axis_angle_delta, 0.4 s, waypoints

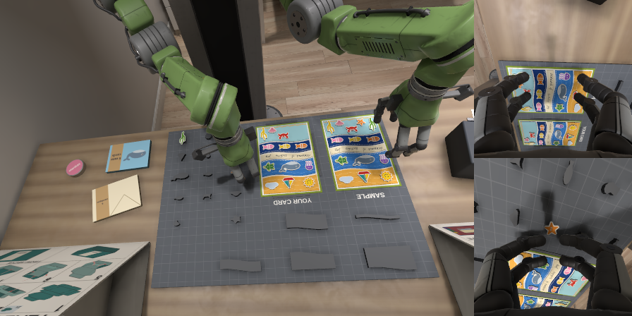R 439 55 833, -3 8 -100, -95 -30 0, 18, tips 18 -17 131, 18 17 131, -18 17 131, -18 -17 131. L 422 402 880, 0 0 -100, 100 0 0, 76, tips 18 46 147, 18 -46 147, -18 -46 147, -18 46 147. Base. Camera 730 114 1415, -47 -11 -88, 3 99 -15

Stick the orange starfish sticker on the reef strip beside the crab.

right position: 0.1 0.0 -1.7; rotation: -0.06 -0.42 -0.90 0.2; gripper: 1.8; thumb: 0.0 0.0 0.0; index: 0.0 0.1 -0.1; middle: 0.0 0.0 0.0; ring: 0.0 0.0 0.0
left position: 0.0 0.0 0.0; rotation: 0.10 -0.07 -0.99 0.9; gripper: 7.6; thumb: 0.0 0.0 0.0; index: 0.0 -0.1 0.0; middle: 0.0 -0.1 0.0; ring: 0.0 0.0 0.0
base: 0.0 0.0 0.0
